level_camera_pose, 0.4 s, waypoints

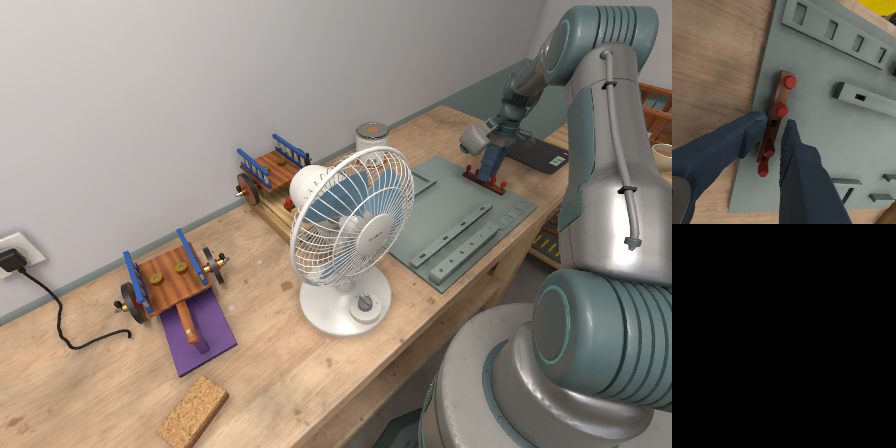R 416 609 804, -15 98 -13, -75 -20 -63, 23. Base. Camera 658, -3 70 71, 100 4 0
R604652451485598487425480437023 B500500500

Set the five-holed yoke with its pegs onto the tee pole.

R604658451485598487425480437023
